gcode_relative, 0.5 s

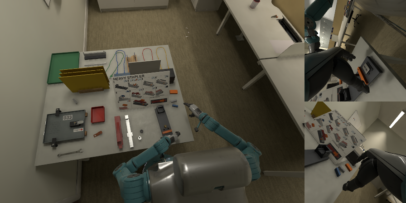R 448 -173 993, 40 14 -91, 85 31 42, 56, tips 15 -2 125, 15 96 125, 6 43 74. L 292 -13 923, 43 5 -90, -11 99 0, 96, tips 15 10 124, 21 -103 125, 4 -105 125. Base. Camera 113 192 1966, 41 -11 -91, -16 -99 5

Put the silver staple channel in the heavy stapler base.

T1 G91 G1 X0.0 Y0.0 Z0.0 A0.0 B0.0 C0.0 S56.0
T2 G91 G1 X33.3 Y82.9 Z29.3 A-0.8 B7.4 C-1.1 S52.1
T2 M100 (thumb) 0.2 -20.1 0.4
T2 M100 (index) -0.1 18.7 0.0
T2 M100 (middle) 0.1 19.7 0.0
